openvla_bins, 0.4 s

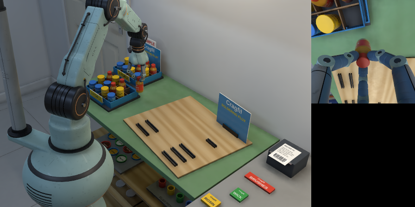R -81 -127 1853, 1 83 55, 100 -1 0, 19, tips 0 -17 146, 15 8 146, -15 9 146. Base. Camera 1064, 0 -83 -55

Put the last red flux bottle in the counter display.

87 121 158 128 136 133 7 128 128 128 128 128 128 128 128 128 128 128 128
